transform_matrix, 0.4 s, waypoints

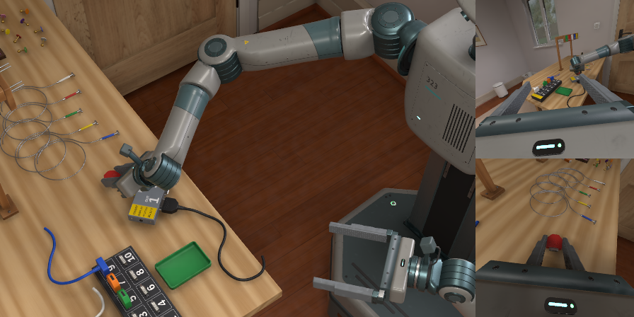R 742 -536 20, 19 -72 -67, -97 -25 0, 39. L 586 91 282, 55 -83 -12, -83 -55 -4, 128. Camera 1209 586 1614, -38 -48 -79, -78 63 -1
right matrix: 0.171 -0.967 0.187 0.742 -0.649 -0.253 -0.717 -0.536 0.741 0.002 -0.671 0.020; gripper: 0.039
left matrix: 0.037 -0.833 0.552 0.586 -0.121 -0.552 -0.825 0.091 0.992 -0.036 -0.121 0.282; gripper: 0.128

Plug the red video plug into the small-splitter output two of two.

right matrix: 0.180 -0.964 0.196 0.742 -0.650 -0.266 -0.712 -0.535 0.738 0.001 -0.674 0.040; gripper: 0.029
left matrix: -0.013 -0.847 0.531 0.588 -0.133 -0.525 -0.841 0.081 0.991 -0.082 -0.106 0.279; gripper: 0.122
